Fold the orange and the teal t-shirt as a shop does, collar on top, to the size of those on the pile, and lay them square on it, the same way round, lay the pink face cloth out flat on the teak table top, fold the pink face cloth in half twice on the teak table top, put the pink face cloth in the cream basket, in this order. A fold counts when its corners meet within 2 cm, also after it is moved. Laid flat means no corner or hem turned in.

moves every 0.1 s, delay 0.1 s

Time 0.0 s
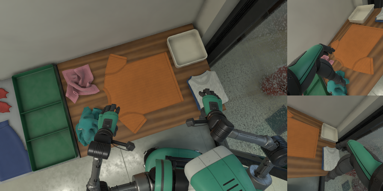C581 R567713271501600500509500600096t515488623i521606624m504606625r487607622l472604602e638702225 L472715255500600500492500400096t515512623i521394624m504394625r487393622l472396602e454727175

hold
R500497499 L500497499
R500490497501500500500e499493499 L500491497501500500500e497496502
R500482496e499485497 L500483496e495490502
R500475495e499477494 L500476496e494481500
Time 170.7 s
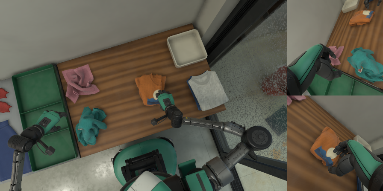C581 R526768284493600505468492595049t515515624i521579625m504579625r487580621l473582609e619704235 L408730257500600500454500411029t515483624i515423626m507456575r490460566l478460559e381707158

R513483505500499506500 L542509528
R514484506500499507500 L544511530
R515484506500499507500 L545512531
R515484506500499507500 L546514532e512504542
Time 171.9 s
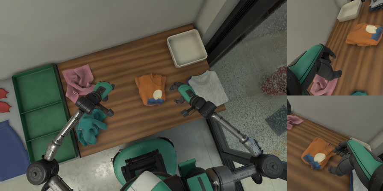C581 R543751292460592501468485594049t515515624i521579625m504579625r487580621l473582609e631713208 L461747294500600499454499411029t515484624i515423626m507456575r490460566l478460559e399714206

R516491508498499511500 L535520527
R515492508497499511500 L532520525e530504523
R514494508497499510500 L529520524
R514495508497499509500 L526520522
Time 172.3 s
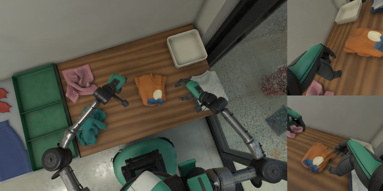C581 R550747295446584498470483594049t515515624i521579625m504579625r487580621l473582609e632715204 L475755305500600499454499411029t515484624i515423626m507456575r490460566l478460559e412717217

R513496507498499509500 L523522519
R512496506498499509500 L520522517
R511497506498499508500 L518520516
R510497506498499507500 L516519514
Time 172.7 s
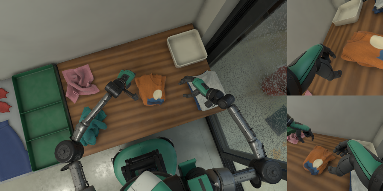C581 R555745298436577494470482594049t515515624i521579625m504579625r487580621l473582609e632716203 L485764313500600499454499411029t515484624i515423626m507456575r490460566l478460559e424719223

R509498506498499506500 L515517512
R508499505499499506500 L512515511
R506500503499500505500 L510513509
R504500502 L506508505
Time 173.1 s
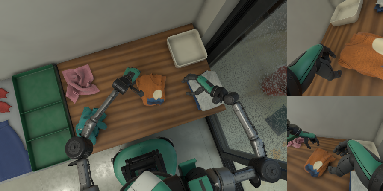C581 R558743300429570491470482594049t515515624i521579625m504579625r487580621l473582609e631717204 L492771318500600499454500411029t515484624i515423626m507456575r490460566l478460559e433722226

hold
hold
hold
hold
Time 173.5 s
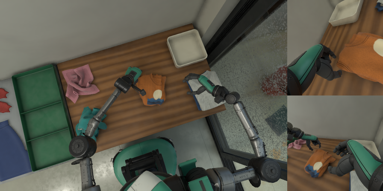C581 R559743301428568491471481594049t515515624i521579625m504579625r487580621l473582609e631718204 L493773319500600500454500411029t515484624i515423626m507456575r490460566l478460559e436723227

hold
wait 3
L500508500
L499518501
L499524501
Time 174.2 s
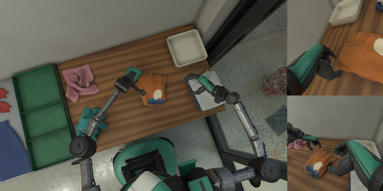C581 R559743301428569491471481594049t515515624i521579625m504579625r487580621l473582609e631718204 L493775319500600500454500411029t515484624i515423626m507456575r490460566l478460559e436723227

L499522501
L501514500e502503500
Le500499500
hold
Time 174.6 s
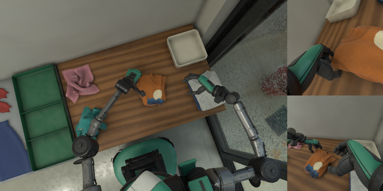C581 R559744301428569491471482594049t515515624i521579625m504579625r487580621l473582609e631718204 L493783320500600500454500411029t515484624i515423626m507456575r490460566l478460559e438727227

hold
hold
Lt500494500i500505500
hold
Li500506500
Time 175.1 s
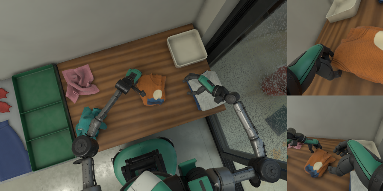C581 R559744301428568491471482594049t515515624i521579625m504579625r487580621l473582609e631718204 L493782320500600500454500411025t515481624i515425626m507456575r490460566l478460559e437726227

Lt500496500i500506500
Lt500496500i500506500
Li500506500
Lt500496500i500506500
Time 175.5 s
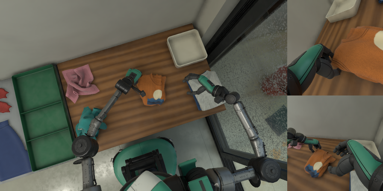C581 R559743301428569491471482594049t515515624i521579625m504579625r487580621l473582609e631718204 L493782320500600500454500411016t515476624i515432626m507456575r490460566l478460559e437726227

Lt500496500i500506500
Lt500496500i500506500
Lt500496500i501506500
Lt500496500i501507500
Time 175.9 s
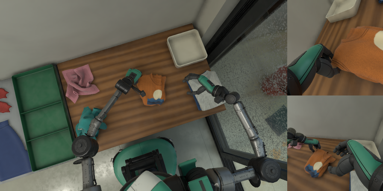C581 R559744301428569491471482594049t515515624i521579625m504579625r487580621l473582609e631718204 L493782320500600500454500411009t515471624i515439626m507456575r490460566l478460559e437726227

Lt500495500i501507500
Lt500495500i501507499
Lt500495500i501507499
Lt500495500i501506499
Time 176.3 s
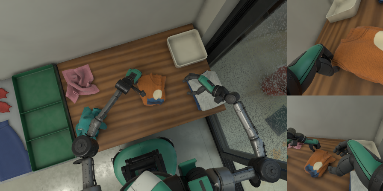C581 R559744301428569491471482594049t515515624i521579625m504579625r487580621l473582609e631718204 L493782320500600500454500411000t515466625i517448626m507456575r490460566l478460559e437726227

Lt500495500
Lt500494500i500504499
Lt500496499i500502499
Lt501489497i501509497m500500499r500500499l501500500
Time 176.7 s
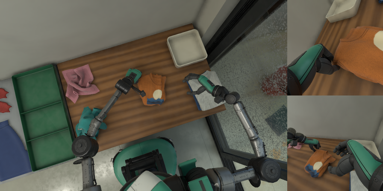C581 R559744301428569491471482594049t515515624i521579625m504579625r487580621l473582609e631718204 L493782320500600500454500411000t515464626i517449626m507456575r490460566l478460559e437726227

Lt502484494i503516494m500500497r500500497l501500498
Lt502480492i504520491
Lt502479492m500500497r500500497l501500497
Lm500500497r500500497
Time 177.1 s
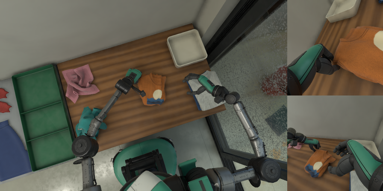C581 R559744301428569491471482594049t515515624i521579625m504579625r487580621l473582609e631718204 L493782320500600500454500411000t515464625i517450625m507456572r490460563l479460557e437726227

Lm500500497r500500497l500500498
Lm500500497r500500497l500500498
Lm500500497r500500497l500500498
Lm500500497l500499498
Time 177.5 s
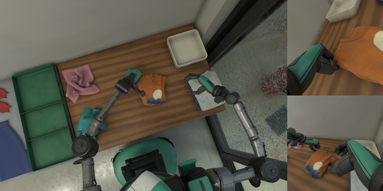C581 R559744301428569491471482594049t515515624i521579625m504579625r487580621l473582609e631718204 L493782320500600500454500411000t515464625i517449625m507456568r490460560l479460554e437726227

Lm500500497r500499497l500499498
Lm500500497l500499498
Lm500500497
Lm500499498r499499499l500499499
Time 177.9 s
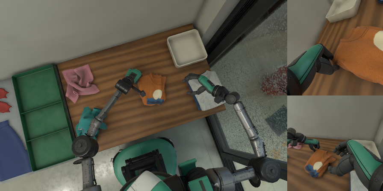C581 R559744301428569491471482594049t515515624i521579625m504579625r487580621l473582609e631718204 L493782320500600500454500411000t515464625i517449625m507456564r490459557l478459552e437726227

hold
Lr500498499
hold
hold
hold
hold
Lr499500500
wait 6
L500492499
L500484499501500499500
L500475499
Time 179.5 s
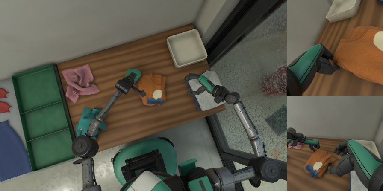C581 R559744301428569491471482594049t515515624i521579625m504579625r487580621l473582609e631718204 L493782320500600500454500411000t515464625i517449625m507455563r490457556l478458551e437726227

L499472498501500499500
L500468498502500499500
L500466498
L500466498501500499500
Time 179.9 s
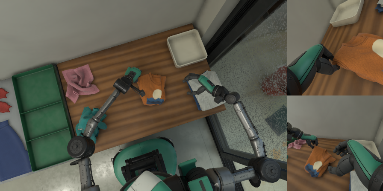C581 R559744301428568491471482594049t515515624i521579625m504579625r487580621l473582609e631718204 L493771319501600502454503411000t515464625i517449625m507455563r490457556l478458551e433722227

L500468498501500499500
L501474498e495487500
L500479498501500500500e496488500
Re499503501 L500488499
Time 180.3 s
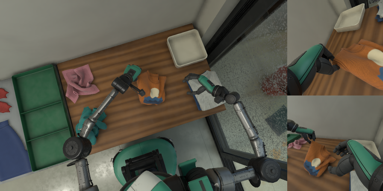C581 R559744301428568491471482594049t515515624i521579625m504579625r487580621l473582609e631718204 L493758319502600504454505411000t515464625i517449625m507455563r490457556l478458551e431717227

hold
L500500500
hold
hold
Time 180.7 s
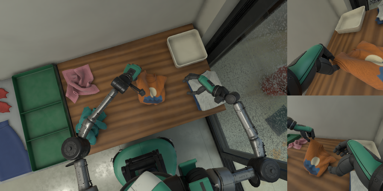C581 R559744301428568491471482594049t515515624i521579625m504579625r487580621l473582609e631718204 L493756318502600504454505411000t515464625i517449625m507455563r490457556l478458551e431716227

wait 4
Rt500499500i500501500
Rt500495501i499506501m500492496r500497499
Rt500486501i497516501m501474482r500482491l502488499
Rt500479500i496520500m502467463r502462469l505468488
Rt500479498i496519497m502476458r503466453l506459466
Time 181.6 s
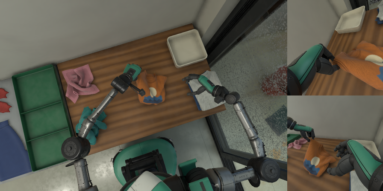C581 R559743301428568491471482594055t515505625i519591627m505560614r487567616l474574609e631718204 L493755318502600504454505411000t515464625i517449625m507455563r490457556l478458551e431716227

Rm501490470r502481461l504472455
Rm500497488r501497477l502490468
Ri499504499m500500495l500500484
Rr500501496l500501495
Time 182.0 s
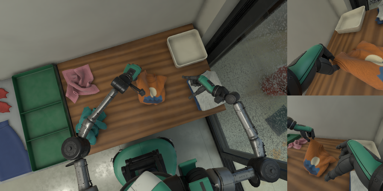C581 R559743301428569491471482594069t515488623i516602625m506543577r490540569l479538564e631718204 L493755318502600504454505411000t515464625i517449625m507455563r490457556l478458551e431716227

Rr500500498l500501497
R499500501500499499500t500504501i500494501m500500499
R494500505501498496500t500509501i500488501r500500499
R490502510502497492500t500513501i500484501
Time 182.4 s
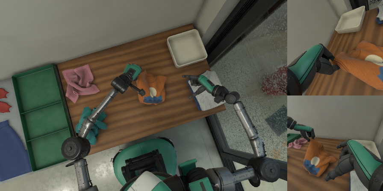C581 R559744301428569491470482594067t515490624i515601625m506544575r490540567l479539560e631718204 L493755318502600504454505411000t515464625i517449625m507455563r490457556l478458551e431716227

R486504513503496490500t500513500i500487500
R484506515504496488500t500512500i500487500
R482508516504495486500t500512500i500487500
R481511516505495484500t500513500i500487500
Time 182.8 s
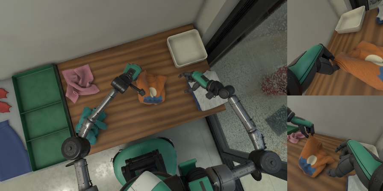C581 R554746307440579491463483591042t515506624i515583625m506544574r490540566l479539560e630713212 L493755318502600504454505411000t515464625i517449625m507455563r490457556l478458551e431716227

R479515517505495483500t500512500i500495500
R479518517505494482500t500509500i500496500
R478520516505494481500t500501500i500495500r500500499l500500499
R479522515506494482500i499500500r500501500
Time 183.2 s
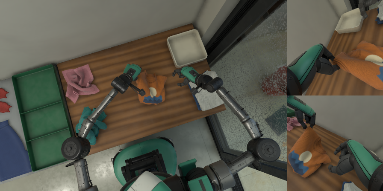C581 R546753313461592492452488587024t515520624i515574625m506544574r490540566l479539560e625705226 L493755318502600504454505411000t515464625i517449625m507455563r490457556l478458551e431716227

R479523513506494483500t500499500i499500500r500501500
R481525512505495484500t500509499i500493499m500500499r500500499
R482526510504496487500t500501500i500499500m500500501r500499500
R484529509503497489500t500501500m500500501e480502522
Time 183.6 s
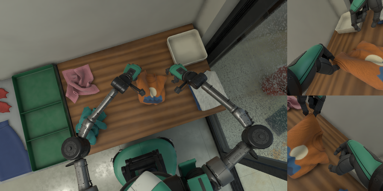C581 R539763319484599496443494582019t515522624i515569625m506543574r490540565l478539559e617700238 L493755318502600504454505411000t515464625i517449625m507455563r490457556l478458551e431716227

R486529507503497491500m500500501r500500501e482506519
R489528506503497492500
R491523504503498494500
R493519502502499495500
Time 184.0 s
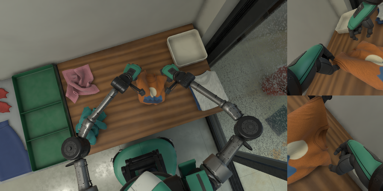C581 R534774322497600499439499579022t515521624i515572625m506543575r490540566l478539559e609701247 L493755318502600504454505411000t515464625i517449625m507455563r490457556l478458551e431715227

R496510501
hold
R501499500500500500500
hold
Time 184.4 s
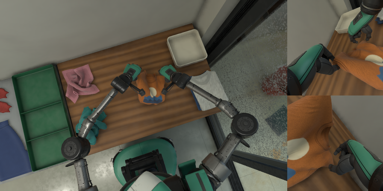C581 R533778323500600500439500579022t515521624i515572625m506543575r490540566l478539559e606701249 L493756318502600504454505411000t515464625i517449625m507455563r490457556l478458551e431715227

hold
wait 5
R500508500
R500516500
R500521500
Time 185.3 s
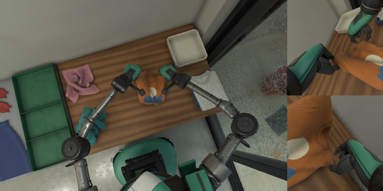C581 R533779323500600500439500579022t515521624i515572625m506543575r490540566l478539559e606701250 L493755318502600504454505411000t515464625i517449625m507455563r490457556l478458551e431715227

R499518501
R500512500
hold
hold
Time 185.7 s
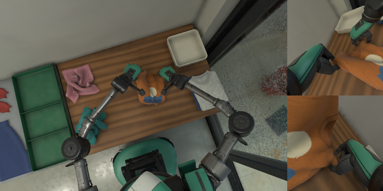C581 R532786323500600500439500579021t515521624i515572625m506543575r490540566l478539559e604704251 L493756318502600504454505411000t515464625i517449625m507455563r490457556l478458551e431715227

hold
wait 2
Rt500505500i500496500
hold
R500501500t500505500i500495500
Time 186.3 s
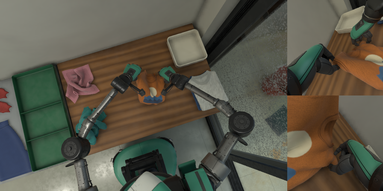C581 R533786323500600500439500579019t515523624i515571625m506543575r490540566l478539559e604704251 L493755318502600504454505411000t515464625i517449625m507455563r490457556l478458551e431715227

Rt500504500i500495500
Rt500504500i500495500
Rt500504500i500495500
Rt500504500i501495500
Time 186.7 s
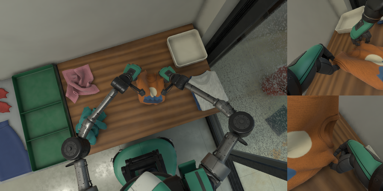C581 R532786323500600500439499579011t515528624i515566626m506543575r490540566l478539559e604704251 L493755318502600504454505411000t515464625i517449625m507455563r490457556l478458551e431715227

Rt500504500i501494500
Rt500504500i501494500
Rt499504500i500494500
Rt499504500i500494500
